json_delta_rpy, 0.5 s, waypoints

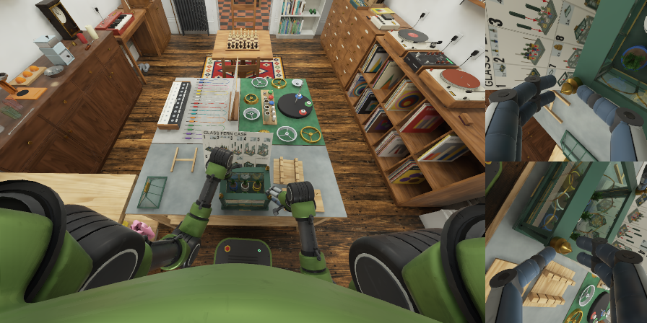R 356 -124 230, 43 45 -79, 55 56 62, 26, tips 0 -22 146, 12 21 147, -12 21 147. L 508 125 230, 60 17 -78, -76 -21 -62, 26, tips 0 23 146, 12 -21 146, -12 -21 146. Base. Camera 98 4 986, 51 3 -86, 5 -100 0

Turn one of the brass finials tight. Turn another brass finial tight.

{"right": {"position": {"x": 10.5, "y": -1.5, "z": -0.4}, "rotation": {"roll": -0.2, "pitch": -0.4, "yaw": 70.5}, "thumb": {"thumb_x": 0.0, "thumb_y": 0.1, "thumb_z": 0.0}, "index": {"index_x": 0.0, "index_y": 0.1, "index_z": -0.1}, "middle": {"middle_x": 0.0, "middle_y": 0.4, "middle_z": -0.3}}, "left": {"position": {"x": 8.5, "y": -6.0, "z": -0.1}, "rotation": {"roll": -0.1, "pitch": 0.3, "yaw": 70.9}, "thumb": {"thumb_x": 0.0, "thumb_y": 0.0, "thumb_z": 0.2}, "index": {"index_x": 0.0, "index_y": -0.4, "index_z": 0.1}, "middle": {"middle_x": 0.0, "middle_y": -0.6, "middle_z": 0.3}}}
